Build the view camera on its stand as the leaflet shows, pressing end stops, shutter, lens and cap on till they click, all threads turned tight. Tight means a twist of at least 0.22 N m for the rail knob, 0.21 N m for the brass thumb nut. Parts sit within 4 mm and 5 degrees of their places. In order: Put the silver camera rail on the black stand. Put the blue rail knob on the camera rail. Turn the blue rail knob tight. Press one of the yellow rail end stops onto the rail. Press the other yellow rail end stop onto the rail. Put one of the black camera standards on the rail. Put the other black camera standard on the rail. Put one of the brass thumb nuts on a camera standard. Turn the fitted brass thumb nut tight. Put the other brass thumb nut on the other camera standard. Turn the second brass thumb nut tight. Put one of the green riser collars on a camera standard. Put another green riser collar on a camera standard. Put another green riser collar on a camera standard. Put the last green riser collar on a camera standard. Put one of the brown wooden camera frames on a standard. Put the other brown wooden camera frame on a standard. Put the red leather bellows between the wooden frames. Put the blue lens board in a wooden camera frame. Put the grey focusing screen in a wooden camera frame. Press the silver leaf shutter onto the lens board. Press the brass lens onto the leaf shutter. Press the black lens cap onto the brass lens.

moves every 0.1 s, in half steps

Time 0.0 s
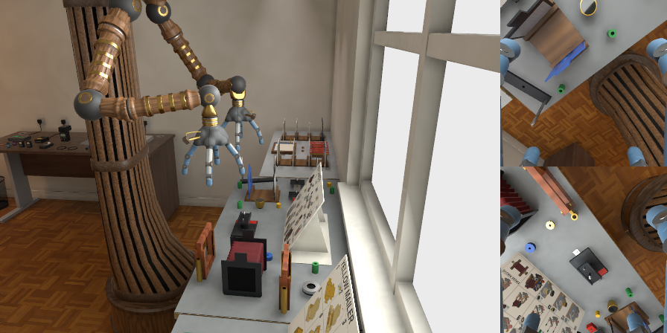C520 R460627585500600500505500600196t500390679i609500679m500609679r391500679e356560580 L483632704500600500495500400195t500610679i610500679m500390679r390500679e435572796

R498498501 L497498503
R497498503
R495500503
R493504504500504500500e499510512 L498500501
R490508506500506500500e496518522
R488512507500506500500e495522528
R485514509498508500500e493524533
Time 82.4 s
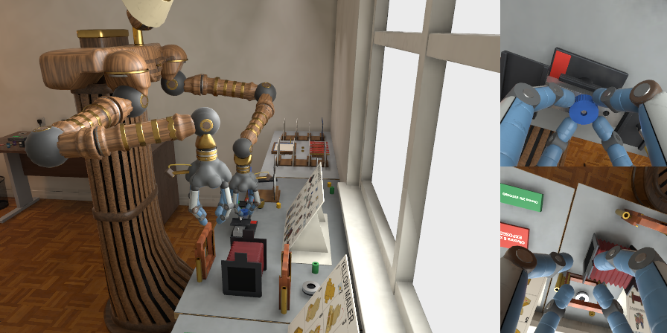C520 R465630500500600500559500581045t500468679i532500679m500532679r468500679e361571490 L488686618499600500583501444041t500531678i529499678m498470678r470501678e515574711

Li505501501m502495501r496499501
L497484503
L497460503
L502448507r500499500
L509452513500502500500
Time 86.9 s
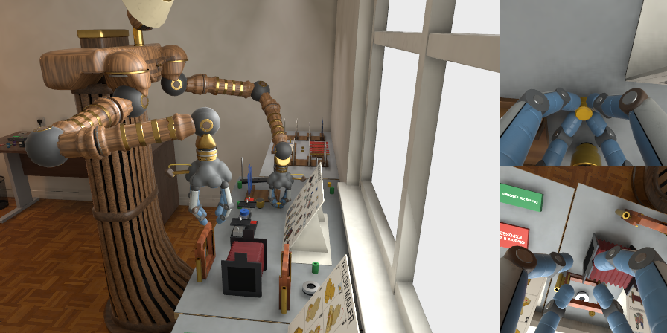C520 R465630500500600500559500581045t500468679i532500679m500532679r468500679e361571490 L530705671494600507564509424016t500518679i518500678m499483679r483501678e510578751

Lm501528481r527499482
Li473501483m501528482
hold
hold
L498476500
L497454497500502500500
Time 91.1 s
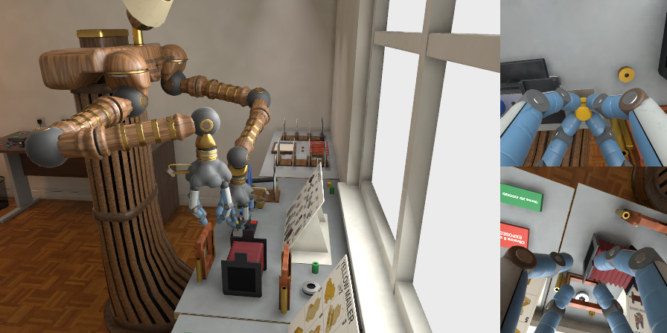C520 R465630500500600500559500581045t500468679i532500679m500532679r468500679e361570490 L482682583497600506549507413015t500518678i518500678m500483678r483500678e506575674

L499508504
L500508502
L500508502
hold
Lr525500484
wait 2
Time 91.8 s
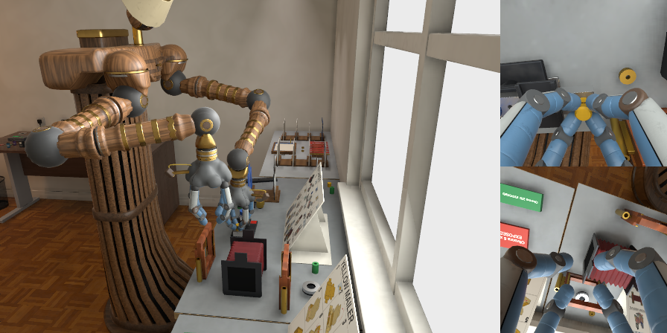C520 R465630500500600500559500581045t500468679i532500679m500532679r468500679e361570490 L482684582497600506549507413015t500518678i518500678m500483678r483500678e506577674

L499502504
L499504504e498500493
L500506502e496500491
L500508502
L500510502
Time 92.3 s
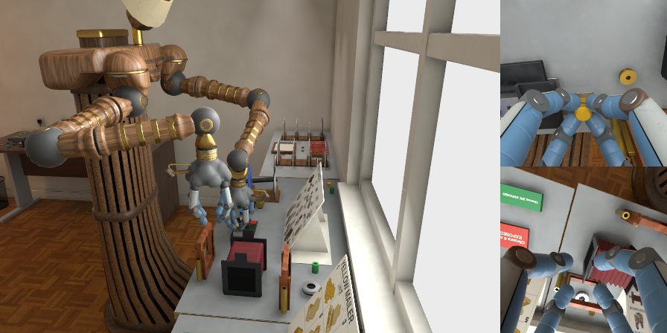C520 R465630500500600500559500581045t500468679i532500679m500532679r468500679e361570490 L482685582497600506549507413015t500517678i518500678m500483678r483500678e506576674

L499512504
L499512504
hold
L499506504
L499500504
L499498504
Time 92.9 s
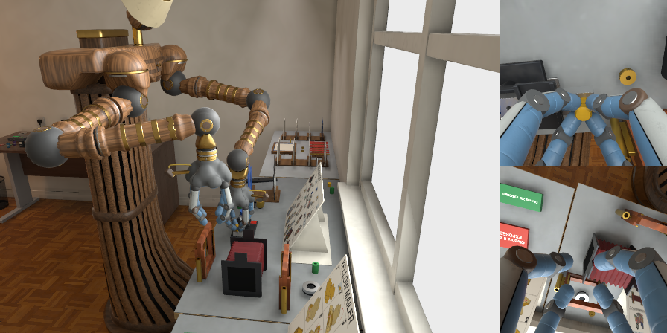C520 R465630500500600500559500581045t500468679i532500679m500532679r468500679e362571490 L482685582497600506549507413015t500518678i518500678m500483678r483500678e506577674

L499498504
L499496504
hold
hold
L497498503
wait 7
Lt500486492i480501489m501520488r518501490
Lt500496498i494500497m500506497r506500497
Lt500501500i501500500m500499500r499500500
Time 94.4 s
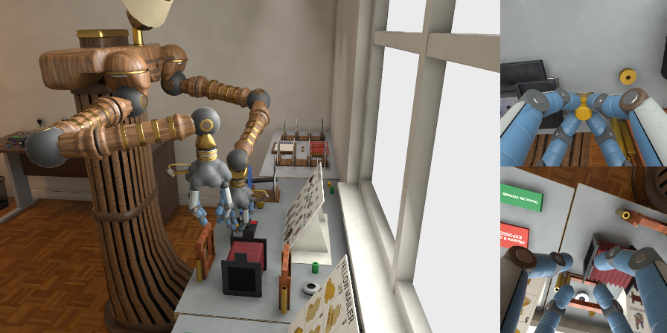C520 R465630500500600500559500581045t500468679i532500679m500532679r468500679e361570490 L481685583497600506549506413018t500519678i519500679m500482679r482500678e506577674

Lt500501500i501500500m500499500r499500500
Lt500501499i501500499m500498499r498500499
Lt500502499i502500499m500498499r498500499
Lt500506500i506500500m500492500r493500500
L500498502t500508501i507500501r493500501
Lt500505501i505500501
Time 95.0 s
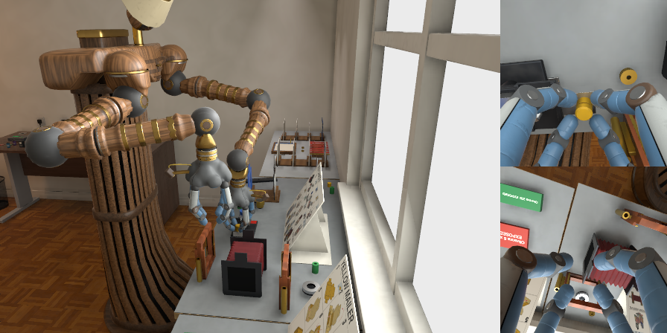C520 R465630500500600500559500581045t500468679i532500679m500532679r468500679e361570490 L482685583497600506549507413033t500527679i526500679m500474679r475500678e506577674

hold
L498480501
L498456501i501500500m500499500r498500500
L502444507500496498500m500499500
L509448515500490498500i501500500e509468513
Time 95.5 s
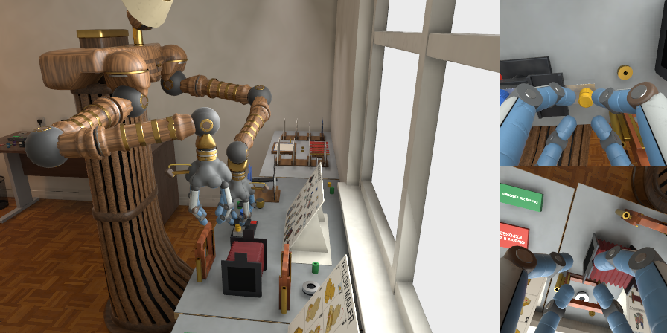C520 R465630500500600500559500581045t500468679i532500679m500532679r468500679e361570490 L482676583497600506551506414036t500528679i528500679m500472679r472500679e507573675

L521452532500482498500m500499500e514468526
L538450551501476496500t500501500e521468549
L551452565501476496500e523468564
L557456575502476499500e522464568
L561460578502476499500
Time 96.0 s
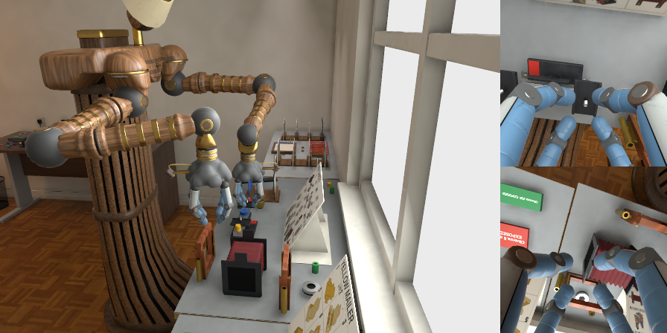C520 R465631500500600500559500581045t500468679i532500679m500532679r468500679e361571490 L495664599499600506569505428037t500529679i528500679m500472679r472500679e513562691

L561466578503476497500
L563466578503476497500e512474573
L562472580503478497500e508472572
L563476582501480496500e505476576
L563482582501478496500e502482573
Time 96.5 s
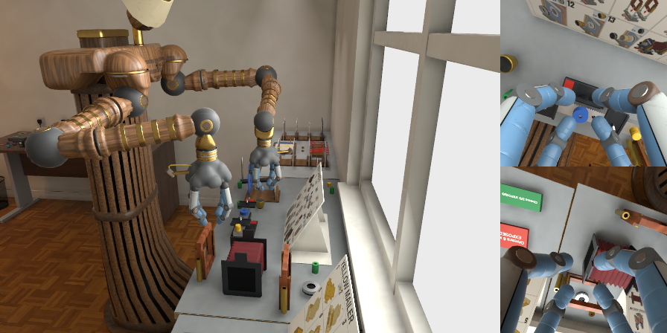C520 R465630500500600500559500581045t500468679i532500679m500532679r468500679e361571490 L513656621501600506583502444037t500529679i528500679m500472679r472500679e516555714

L566478581501478496500e499482568
L565482583500480498500e496484571
L563484582500480498500
L563488582501478496500
L565490583501478496500e491492560
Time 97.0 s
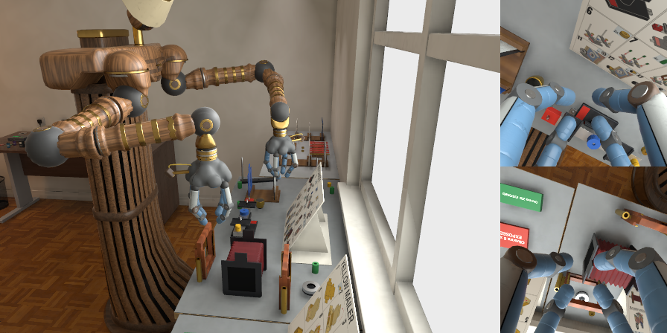C520 R465630500500600500559500581045t500468679i532500679m500532679r468500679e361571490 L531652643503600507593500462037t500529679i528500679m500472679r472500679e514551735

L565492583501480496500e488486553
L565494583501480496500
L563496582501480496500
L565498583501478496500e489500545
L565502583501478496500e487498542
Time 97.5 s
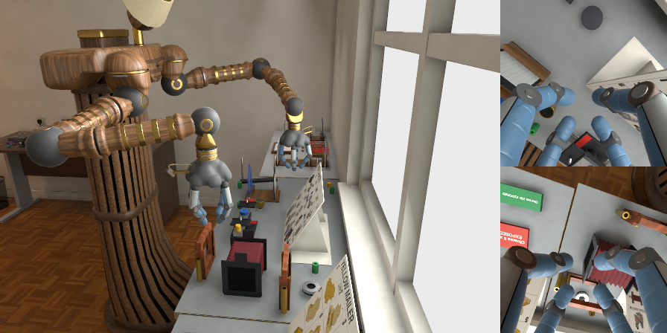C520 R465630500500600500559500581045t500468679i532500679m500532679r468500679e361571490 L550651665504600508598498482037t500529679i528500679m500472679r472500679e511548751

L565504583500480494500e488504538
L563506584500480494500e486506540
L563508584499480496500e490510530
L563512582499480496500e491514527
L566514581500478494500e492516523
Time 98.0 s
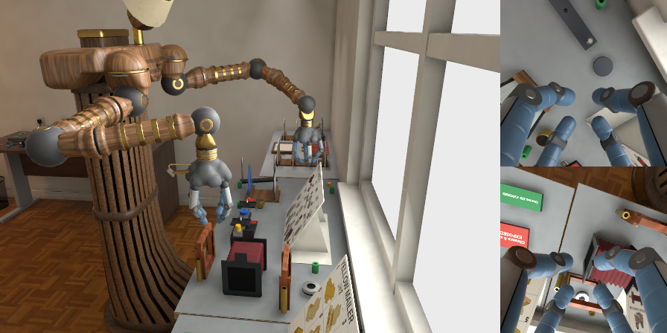C520 R465630500500600500559500581045t500468679i532500679m500532679r468500679e361570490 L568654688506599508600494501037t500529679i528500679m500472679r472500679e507550762

L563518582500478494500e493522521
L564520580499478496500e494526517
L562524580499480496500e498528510
L562528580500480494500e499526506
L560532579500478494500
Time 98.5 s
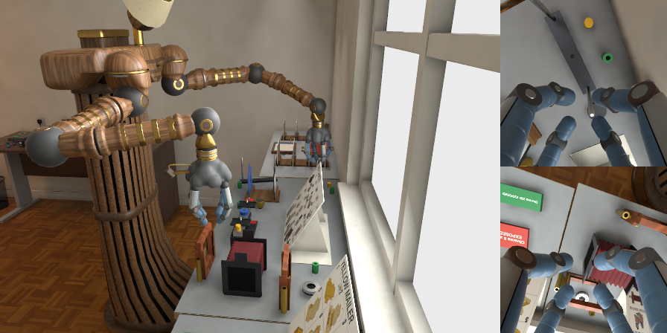C520 R465630500500600500559500581045t500468679i532500679m500532679r468500679e361571490 L586661710508599509597491522037t500529679i528500679m500472679r472500679e505556767

L559538577500478494500
L558544573500478494500
L554552570500476494500e507546481
L553560565500476494500e507548473
L546570555500478494500e509558465
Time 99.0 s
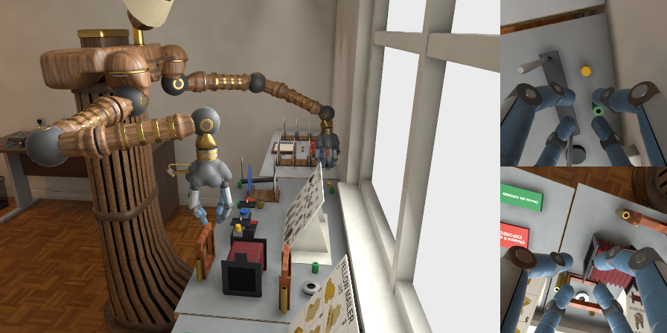C520 R465630500500600500559500581045t500468679i532500679m500532679r468500679e361571490 L602675729509599510589488543037t500529679i528500679m500472679r472500679e506568765

L534580544500480494500e505562464
L520572528500484494500
L507560512501490494500
L500536502501496496500
hold
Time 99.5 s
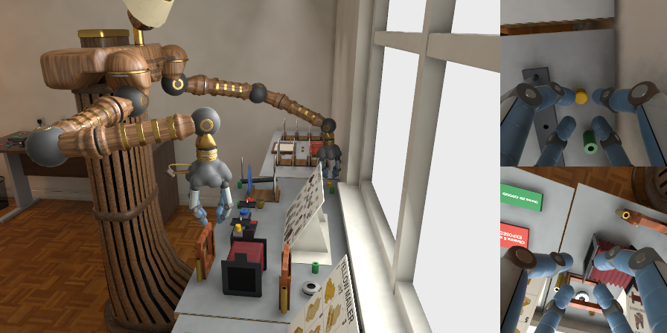C520 R465630500500600500559500581045t500468679i532500679m500532679r468500679e361571490 L606691734510599510584486552037t500529679i528500679m500472679r472500679e507581758

L498500500
hold
hold
L498512500
L496530499
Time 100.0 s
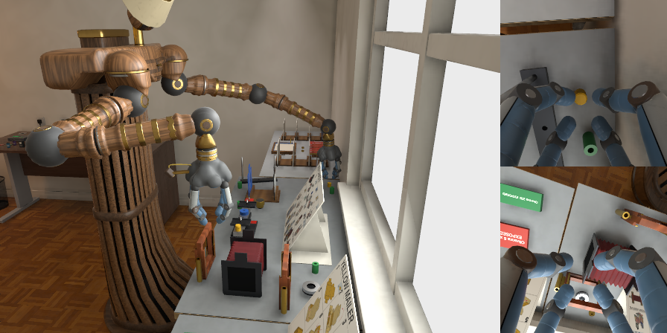C520 R465630500500600500559500581045t500468679i532500679m500532679r468500679e361571490 L606693734511599510584485552037t500529679i528500679m500472679r472500679e507582758

L496538499
L498536500
L498532500
L497526503
L497522503
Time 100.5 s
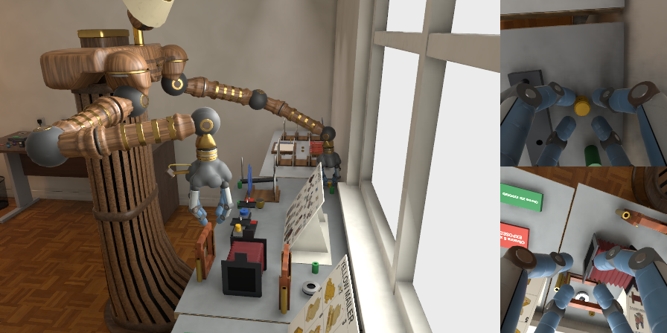C520 R465630500500600500559500581045t500468679i532500679m500532679r468500679e361571490 L606702734511599510584485552037t500529679i528500679m500472679r472500679e506589753

L498522501
L498514501
hold
L498500501
Lt500499500i499500500m500501500r501500500
Lt500495500i495500500m500505500r505500500
hold
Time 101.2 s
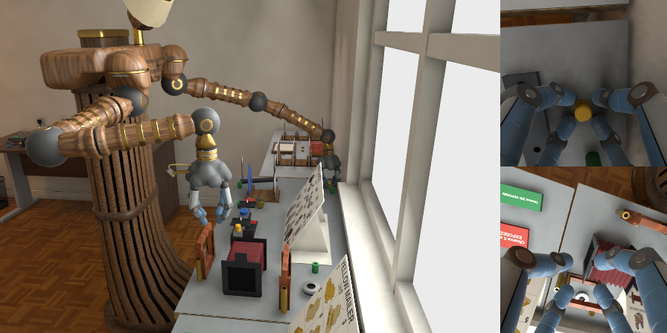C520 R465630500500600500559500581045t500468679i532500679m500532679r468500679e361571490 L606705733511599511584485552035t500527679i527500679m500473679r473500679e506591752

Lt500495500i495500500m500505500r505500500
L498498501t500495500i494500500m500505500r505500500
Lt500495500i494500500m500505500r505500500
Lt500495500i494500500m500505500r505500500
Lt500495500i494500500m500505500r505500500
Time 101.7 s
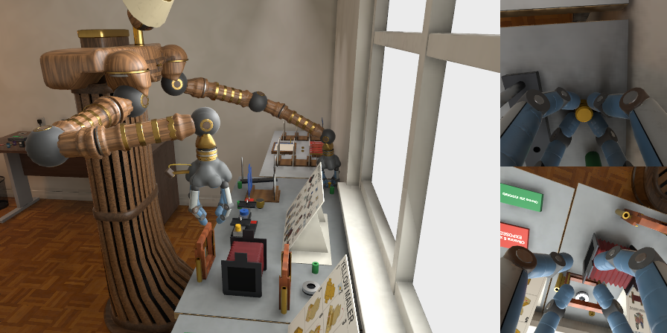C520 R465630500500600500559500581045t500468679i532500679m500532679r468500679e361571490 L606705733511599511584485552020t500520679i519500680m500480679r480500679e506591752

Lt500498499i496500498m500503498r503500498
Lt500491494i485500491m500514492r514500492
Lt500484489i475500483m500524484r524500484
Lt500481488i471500480m500529481r528500481
Li472500481m500528482
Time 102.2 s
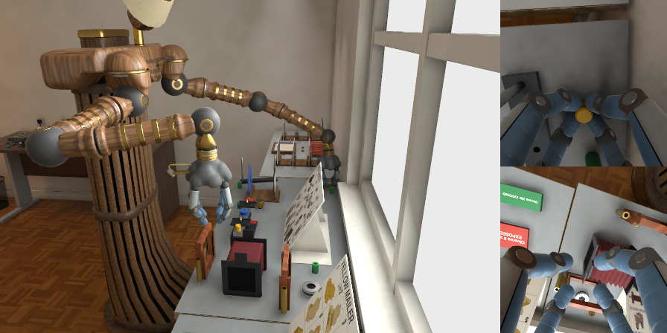C520 R465630500500600500559500581045t500468679i532500679m500532679r468500679e361571490 L606705733511599511584485552016t500517678i517500679m500482678r482500678e506591752

hold
hold
L498472501e503480503
L498446501e507462514
L499432504e503456519
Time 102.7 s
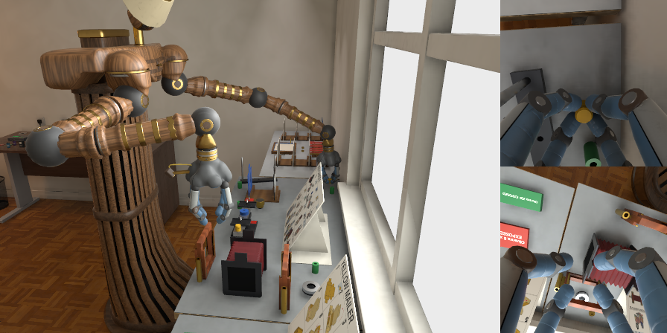C520 R465630500500600500559500581045t500468679i532500679m500532679r468500679e361571490 L606698733511599511584485552016t500517678i517500678m500482678r482500678e507586755

L495430503
L494424500500504502500
L491420496500510502500
L478422488500516502500e494446530
L462428478499522504500
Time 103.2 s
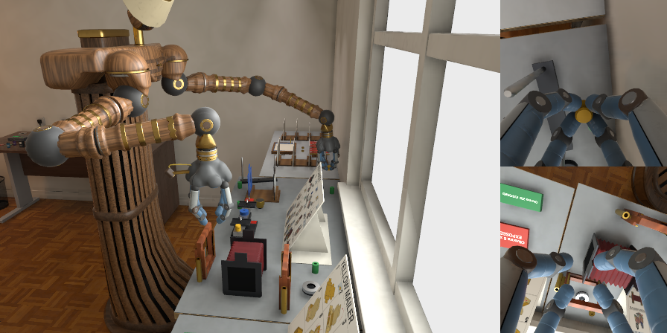C520 R465630500500600500559500581045t500468679i532500679m500532679r468500679e361571490 L602677731512599510589485544015t500517678i517500678m500482678r482500678e505572764

L443436465499528506500
L429448453499532506500
L421460447499532504500e483462533
L417470446499532504500e487466526
L415478445499532506500e489474518
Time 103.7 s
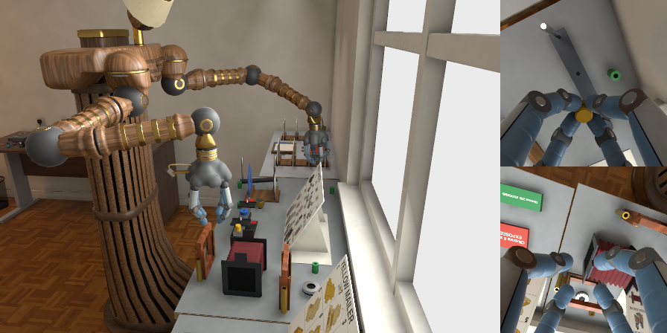C520 R465630500500600500559500581045t500468679i532500679m500532679r468500679e361571490 L583666717512599507598487516015t500517678i517500678m500482678r482500678e500559776

L415482443497530505500e490482516
L414488441497530503500e493486511
L414492443499530504500e497486503
L414494443499530504500e500490498
L414496443499528504500e500492498
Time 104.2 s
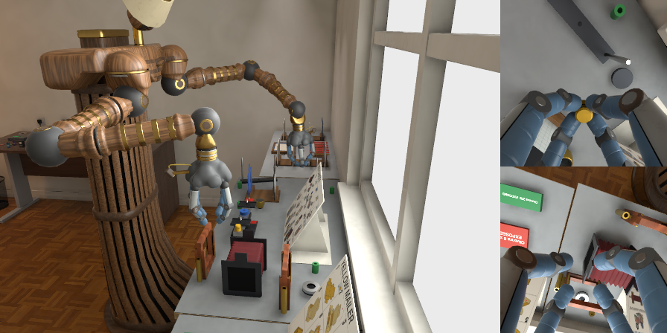C520 R465630500500600500559500581045t500468679i532500679m500532679r468500679e361571490 L559663701511599503599489488015t500517678i517500678m500482678r482500678e498553779

L414500441499528504500e503496495
L414502441499528504500e506498491
L414504443497528503500e510502484
L413504445498530501500
L414506443498530501500
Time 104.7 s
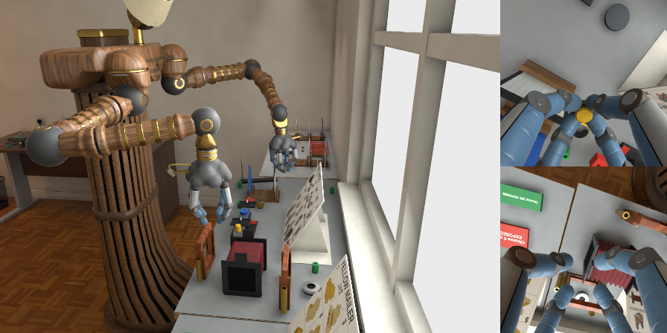C520 R465630500500600500559500581045t500468679i532500679m500532679r468500679e361570490 L536664684510599499592490461015t500517678i517500678m500482678r482500678e499552777

L414508443500528502500
L414510443500528502500
L415512443498530501500e520512464
L415514445498532501500e522510454
L415516445498532500500
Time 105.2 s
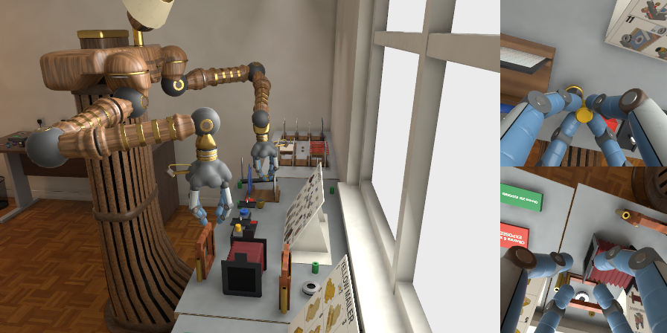C520 R465630500500600500559500581045t500468679i532500679m500532679r468500679e361571490 L513667668509599496577490437015t500517678i517500678m500482678r482500678e504555768

L417518446498532500500
L421524447498532500500
L429532453498532500500
L441536464498530500500
L466536481498522500500
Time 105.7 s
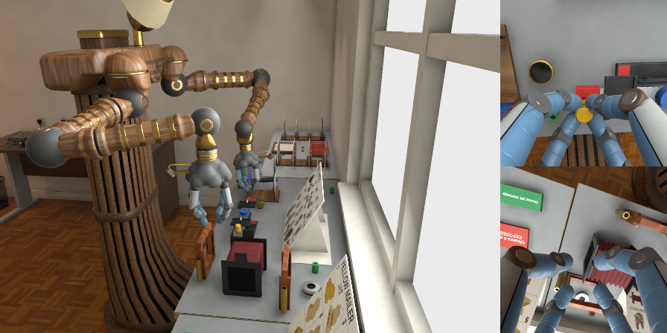C520 R465630500500600500559500581045t500468679i532500679m500532679r468500679e361571490 L494676655508599492555489417015t500517678i517500678m500482678r482500678e510562754

L483534494498514500500
L494520500
hold
L500498502
hold
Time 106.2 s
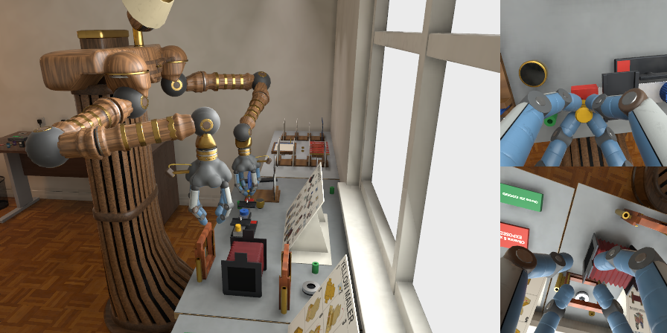C520 R465630500500600500559500581045t500468679i532500679m500532679r468500679e361571490 L493679654508599491552488415015t500517678i517500678m500482678r482500678e511566752

hold
L500500502
L500502502t500483490i472499481m500528481r527500483
L497506503
L497510503
L498510501
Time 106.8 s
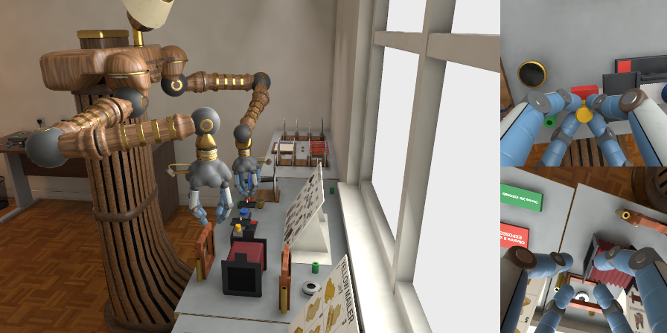C520 R465630500500600500559500581045t500468679i532500679m500532679r468500679e361571490 L493681654508599491552488415015t500517678i517500678m500482678r482500678e511567752

L500510502
L500510502
L497510503
L497508503
L500508502
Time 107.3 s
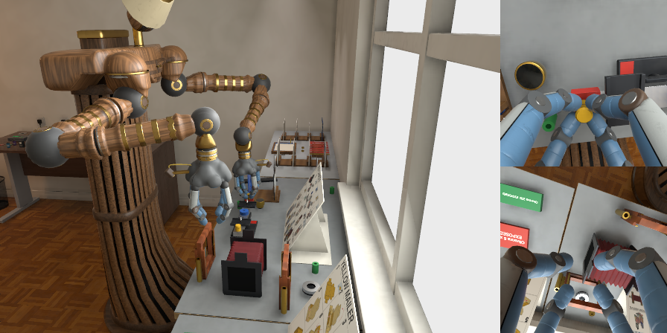C520 R465630500500600500559500581045t500468679i532500679m500532679r468500679e361571490 L493684654508599491552488415015t500517678i517500678m500482678r482500678e511569752

hold
L498502501
hold
hold
L500502502
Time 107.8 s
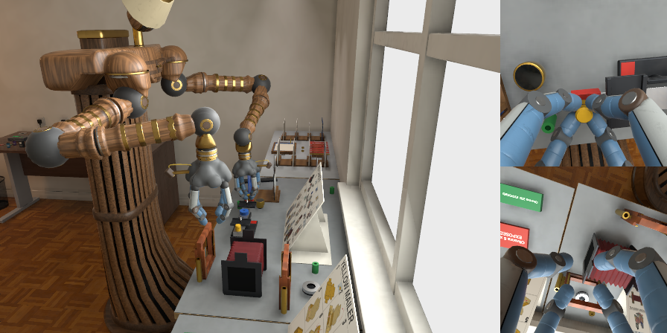C520 R465630500500600500559500581045t500468679i532500679m500532679r468500679e361571490 L493685654508599491552488415015t500517678i517500678m500482678r482500678e511570751

L500506502
L498506501
L498508501
L498512501
L498514501
